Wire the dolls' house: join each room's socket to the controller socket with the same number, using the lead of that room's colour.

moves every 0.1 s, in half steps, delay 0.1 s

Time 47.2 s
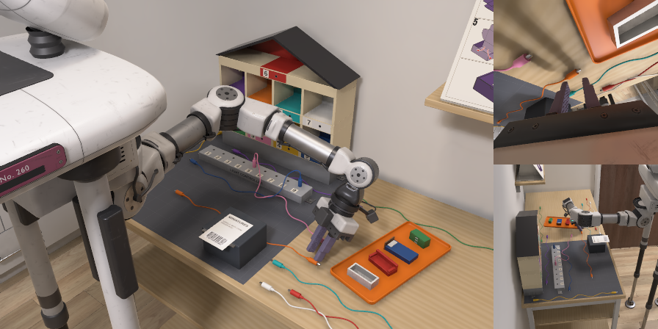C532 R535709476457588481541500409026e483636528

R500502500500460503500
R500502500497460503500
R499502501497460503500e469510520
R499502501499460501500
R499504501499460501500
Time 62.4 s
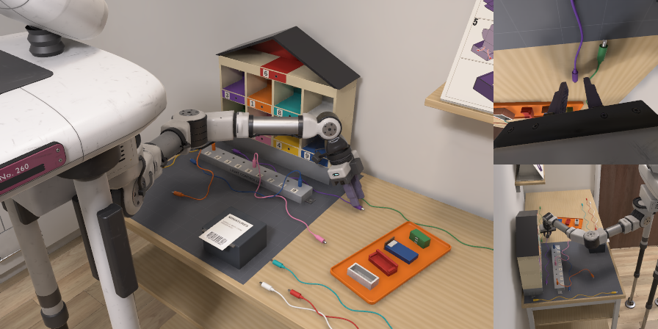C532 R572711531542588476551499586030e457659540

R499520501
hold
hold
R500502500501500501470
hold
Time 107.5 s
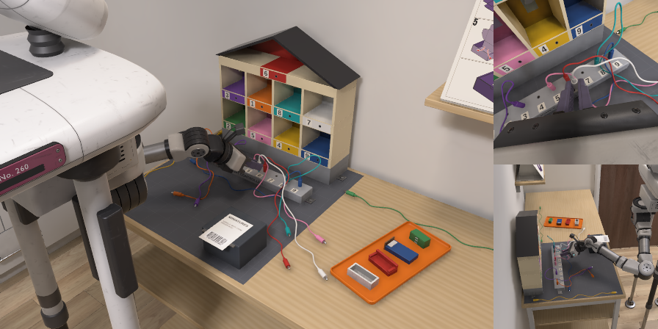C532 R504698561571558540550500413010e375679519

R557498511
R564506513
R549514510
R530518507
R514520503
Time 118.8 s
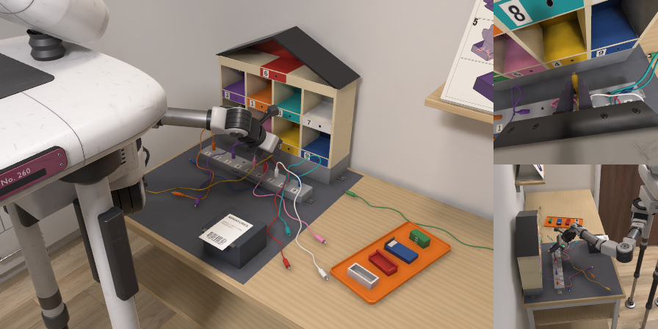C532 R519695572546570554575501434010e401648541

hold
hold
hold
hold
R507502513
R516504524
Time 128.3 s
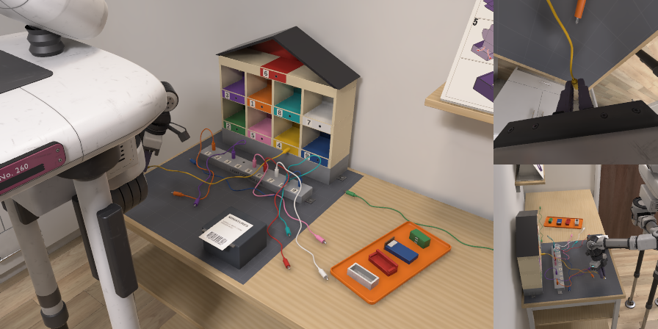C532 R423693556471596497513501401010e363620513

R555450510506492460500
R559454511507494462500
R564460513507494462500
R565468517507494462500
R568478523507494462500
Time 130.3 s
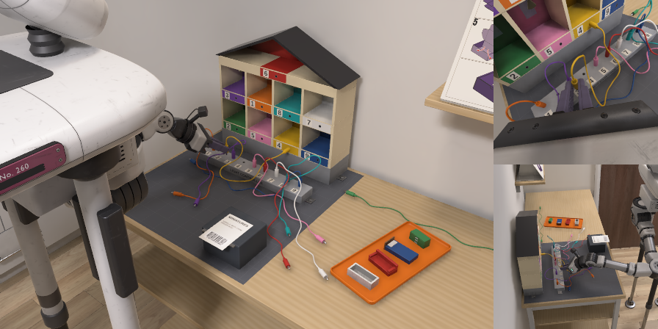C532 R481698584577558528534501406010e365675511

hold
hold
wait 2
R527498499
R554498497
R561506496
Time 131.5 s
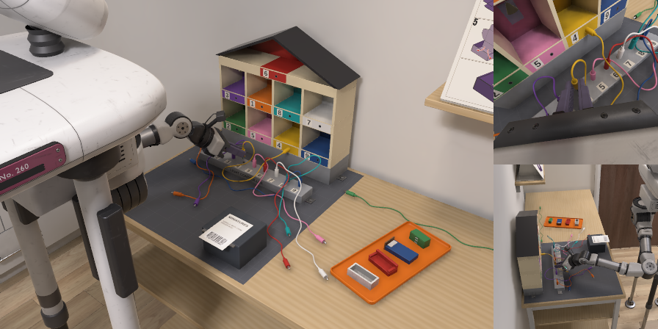C532 R493701584577558528534501406010e372676518

R500512500
R500512500
R500512500
R500512500
R499512501
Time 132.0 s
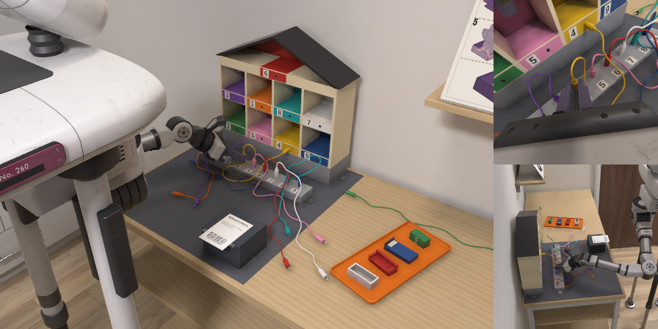C532 R493704584577557528534501406010e373678517

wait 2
R500508500
hold
R500512500
R500518500
R500524500
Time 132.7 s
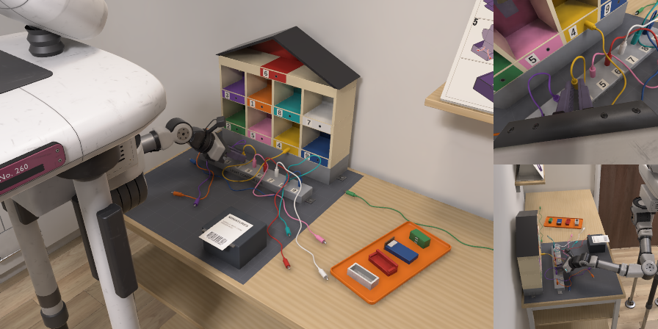C532 R493705584577557529534501406010e373679516

R500528500
R500528500
hold
R500520500
hold
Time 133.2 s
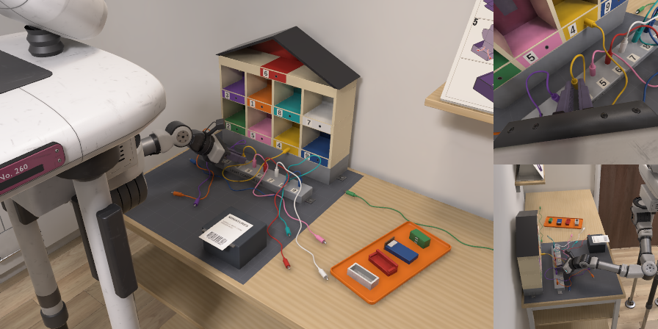C532 R493706584578556529534501406010e373680516

hold
R500508500
R500498500
R500496500
hold
hold
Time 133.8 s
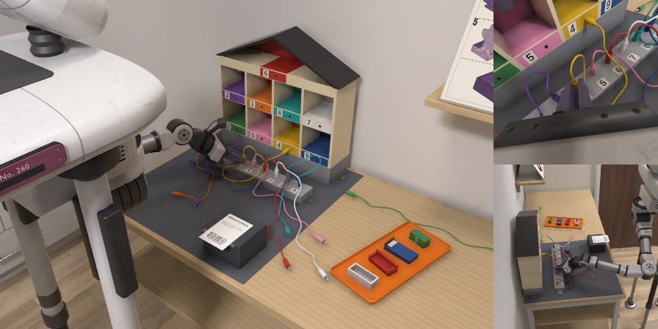C532 R493706584576558528534501406010e373679517

R500496500500500500516
hold
hold
hold
R499500499
hold
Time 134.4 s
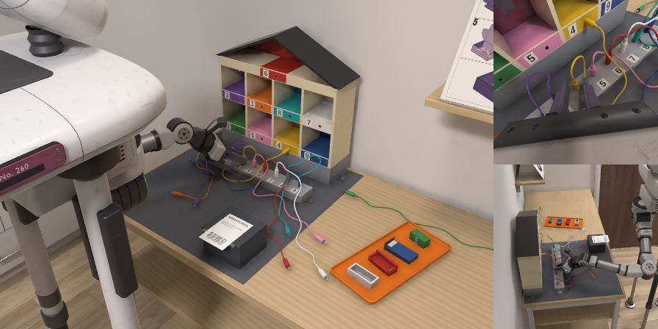C532 R493705584576558528534501406026e373678517

R489490494
R470466484
R451444470499508507500
R441434452494520517500
R452436432493528524500
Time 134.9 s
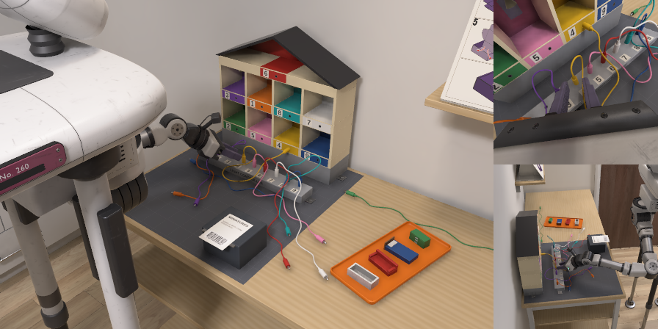C532 R488699581576559527533501405026e368675514

R479444414493530527500e483430508
R514458404494530528500
R548472404494532528500
R569484408496532530500
R579492415499530530500
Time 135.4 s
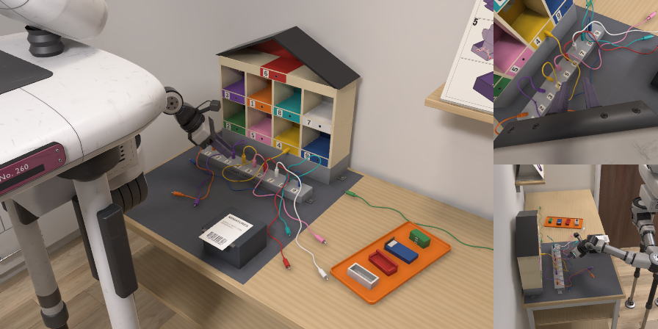C532 R485687559564577506508501400026e366656519

R582494418500530528500
R582494418501530527500
R582494418504530527500
R584494419506530528500
R585496424507530527500
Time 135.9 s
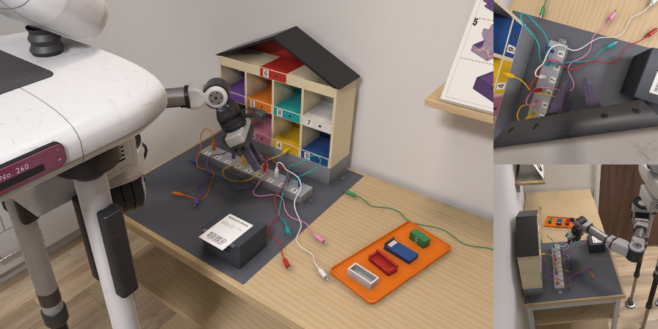C532 R508685535539592492478501402026e398636540

R589500431508528525500
R593506449508528525500
R600514473510528524500
R603524504511530523500
R599532531513530524500
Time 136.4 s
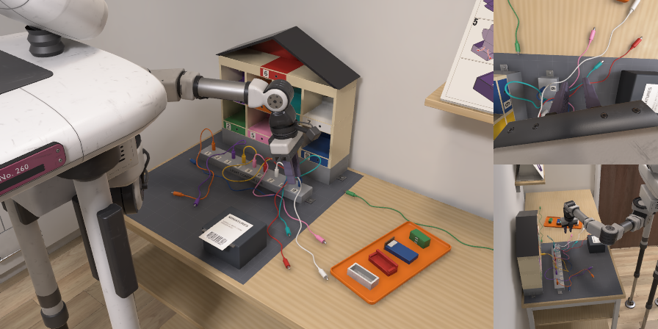C532 R529686522517598493456501410026e430628545

R592536555516530524500
R585538568517528523500
R579538576518530521500
R578540581520530520500
R573538576520528517500
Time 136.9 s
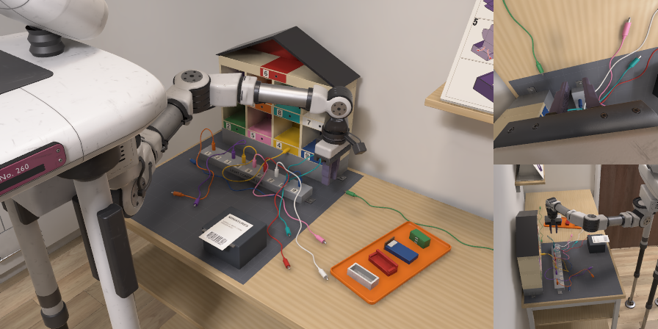C532 R555695537494600506432500427026e472631535

R569536569518526516500
R549526552517520511500
R523514528
R503504511
hold
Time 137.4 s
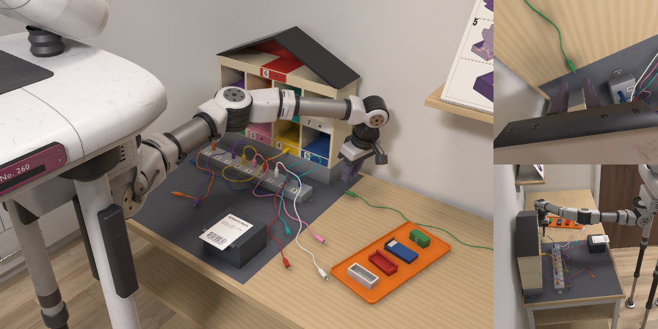C532 R568701548486597519421500439026e487635525

hold
R506516497511500508504
R508532494521500518500
R510542490525500523500
R507540493527498521500
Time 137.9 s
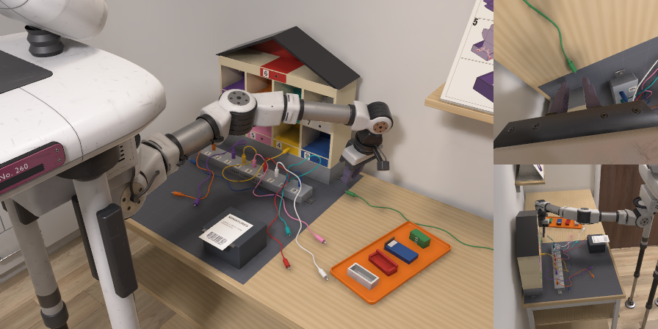C532 R569705548479593529421501439026e494638519

R506536494524498518500
R504534496520500514500
R501528499511500508500
R501520501
R500512503
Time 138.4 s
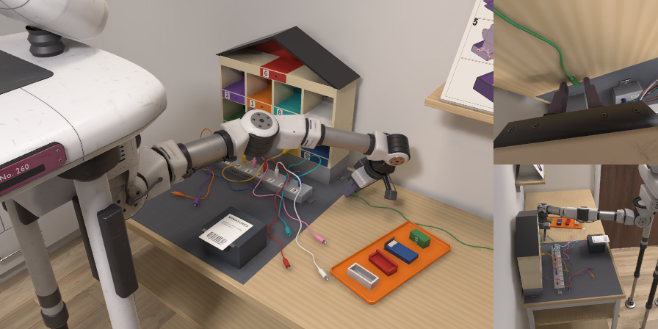C532 R570713547467584543421501438030e502645510

hold
hold
R501504499500500500470
hold
hold
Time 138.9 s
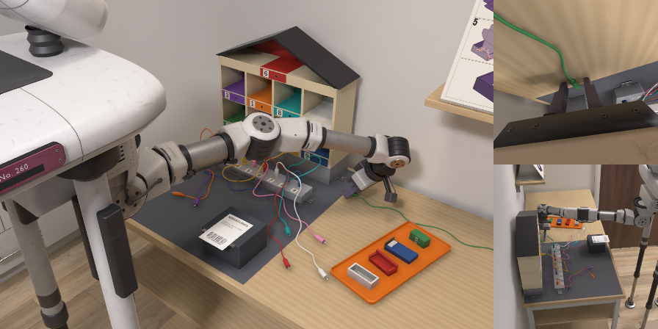C532 R570714547467584543421501438030e502646509

hold
R500504500
hold
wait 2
R499480499
R496456499497500497500
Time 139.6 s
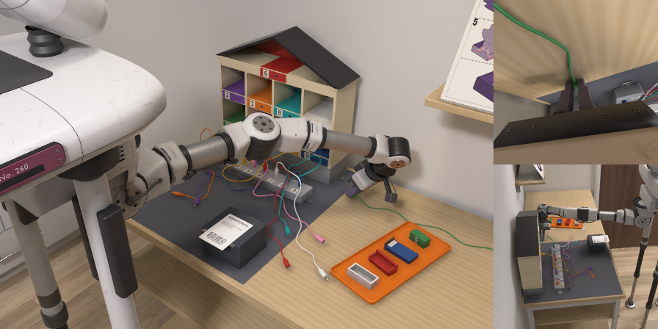C532 R571714547467584543421501438010e503646509

R492438497487494490500
R483438491479486482500
R469442483475482477500
R453446476473480476500
R435450469476476476500
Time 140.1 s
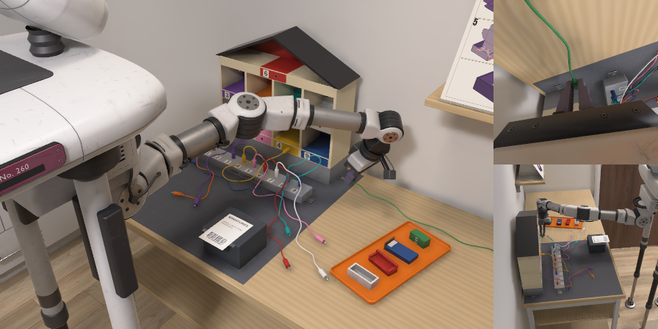C532 R567701545474592531426502432010e493635520

R421456460477474477500
R408466456482472479500
R401474455484472482500
R395478457487472484500
R394482462490470487500e374488532
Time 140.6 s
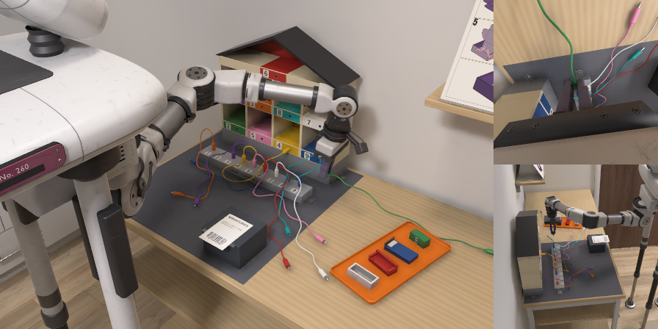C532 R546691536489599510443502418010e462625538

R393484469492470489500e374494524
R391488476493472490500
R388490481494472489500
R388492484496470490500
R385492487496470490500
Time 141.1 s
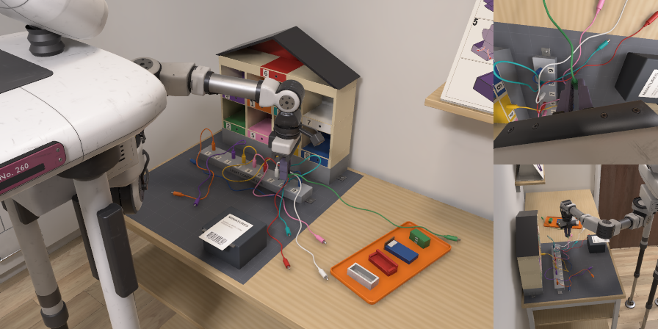C532 R518687529499600502466501406010e429623544

R387492489496472490500
R388494490497472492500
R388494490499472490500
R388494490499472490500
R387492491499472490500
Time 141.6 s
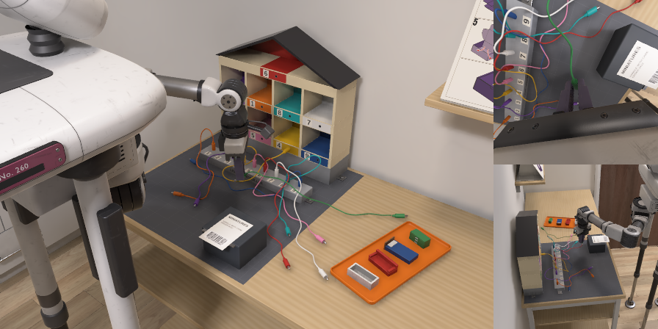C532 R486685526509600501494501400010e386622532

R388494493499470490500
R391494496501470490500
R393494511501472490500
R400494532501472490500
R431498566503472489500
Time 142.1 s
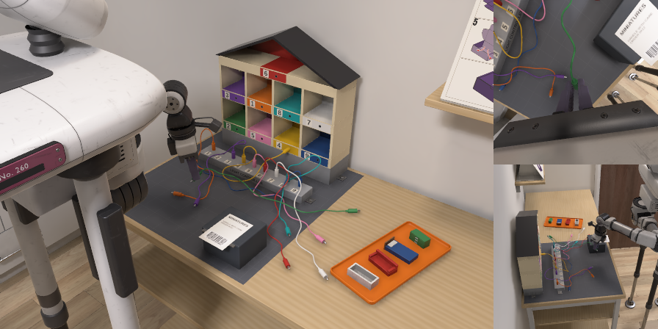C532 R460684526517598504517501401010e360627511

R469500596504470487500
R504504612507470484500
R527504615509470480500
R535506609513472476500e520538534
R535506600516474476500e511546525
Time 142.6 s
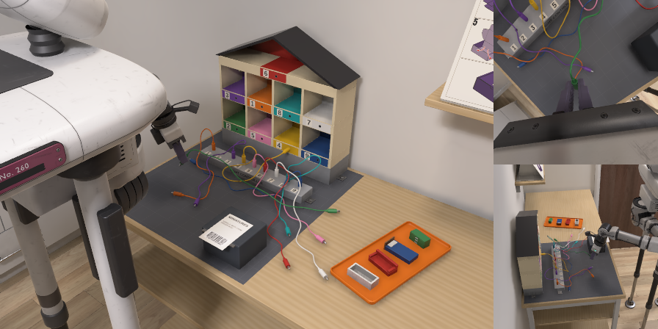C532 R453684549528595513542500409010e354634504

R532510589518476473500
R534512579520478472500
R531518568523480472500
R528520559524482470500
R525522551527484470500
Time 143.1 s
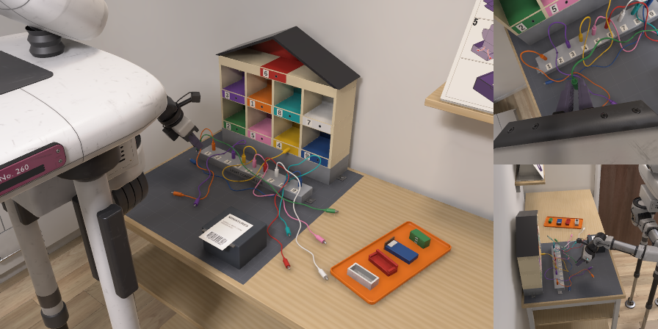C532 R462687573546581537561501421010e356651507

R525524542527486470500
R524528535527488473500
R521530530525490475500
R520532525518492482500
R520532523
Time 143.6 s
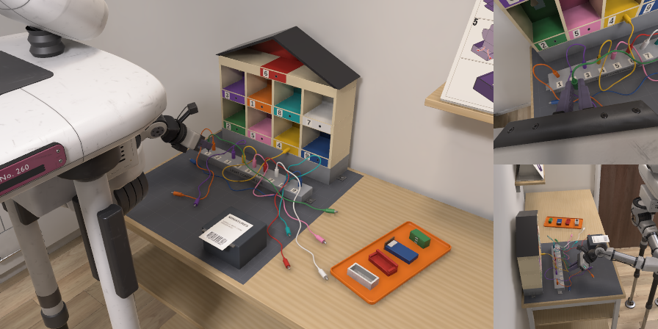C532 R468694583558557558570501428010e358673502

R513522516
R506510506
hold
hold
hold
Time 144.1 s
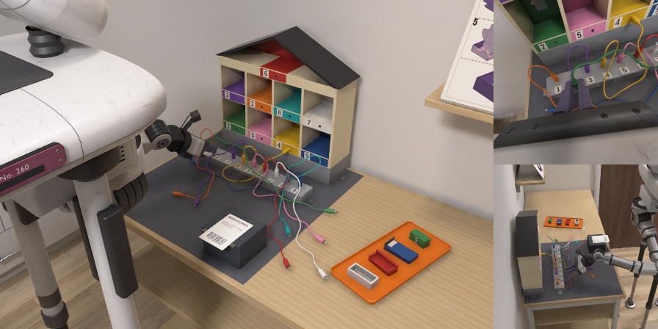C532 R470698585559555559571501429010e359676503

R520504525
R540510548
R544518550
R531520537
R517518520
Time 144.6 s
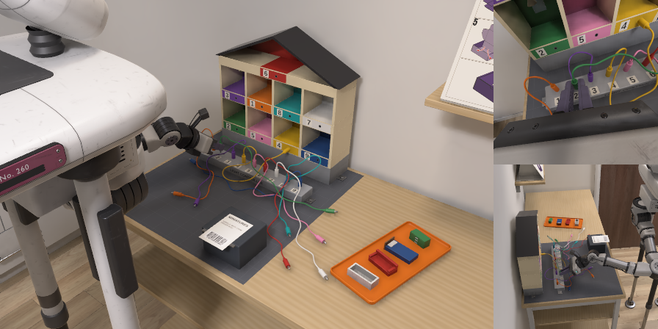C532 R476700593559556559570501429010e365677510

R506518508
R496512507
R489504511
R486498514e494482503
R486498514
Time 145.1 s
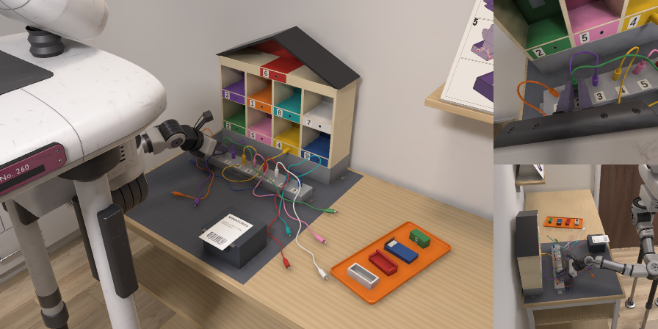C532 R477703597559555559571501429010e367678512

R487500513
R490500510
R501496499
R514494486
R516496484
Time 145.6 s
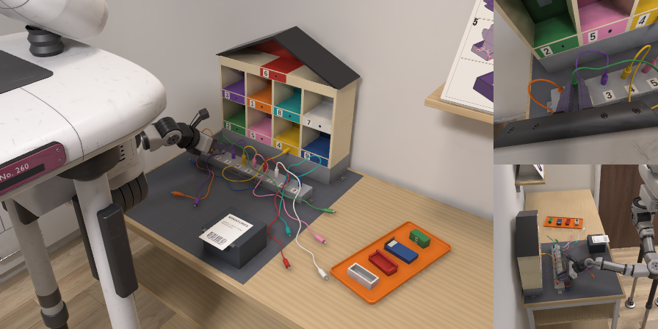C532 R476702598559555559571501429010e367677512

hold
hold
hold
R494492497
R484484493
R466486494
